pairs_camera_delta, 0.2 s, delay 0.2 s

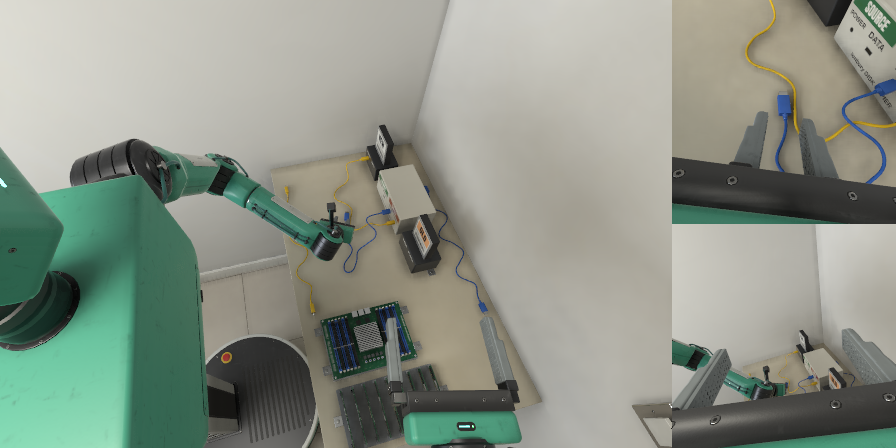R 131 132 417, -1 -82 58, 100 -1 0, 110. L 20 -10 1126, 22 -32 92, 96 22 -15, 32. Base. Camera 1019, 0 -52 -85

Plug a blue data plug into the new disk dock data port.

R: position x=+0 y=+0 z=+0 rotation rx=+0.0 ry=+0.0 rz=+0.0 | L: position x=+14 y=-20 z=+47 rotation rx=-0.1 ry=-5.9 rz=-8.7 grip=-6 | base forward=+0 left=+0 turn_left=+0.0
